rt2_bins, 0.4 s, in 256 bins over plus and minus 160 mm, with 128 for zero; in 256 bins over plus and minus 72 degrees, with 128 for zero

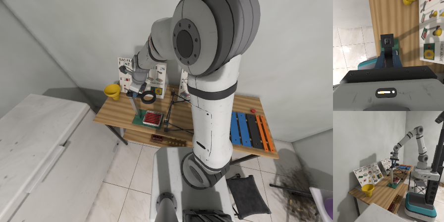R 448 340 290, 8 34 -94, 98 -22 0, 21. Base. Camera -6 151 790, 55 1 -83, 1 -100 0

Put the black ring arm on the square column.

0 128 128 120 128 128 128 253 128 128 128
